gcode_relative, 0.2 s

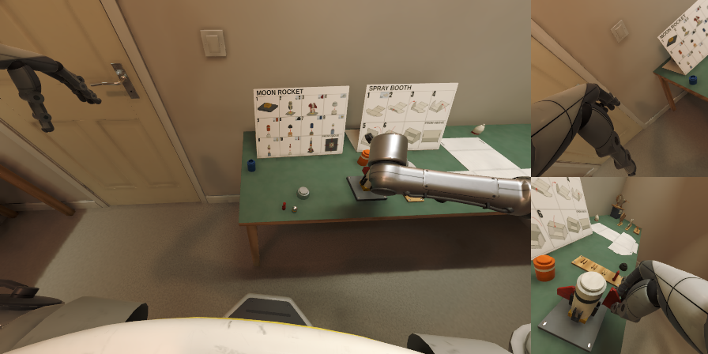R 550 -375 115, 18 -5 -98, 12 -99 8, 0, tips 17 42 134, 25 59 135, 6 56 135, -11 47 60. L 470 481 383, 0 0 -100, -100 0 0, 104, tips 9 10 133, 25 -112 135, 7 -113 135, -11 -113 131. Base. Camera 132 8 592, 65 6 -76, 9 -100 0

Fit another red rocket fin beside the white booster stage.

T1 G91 G1 X2.8 Y1.0 Z-0.3
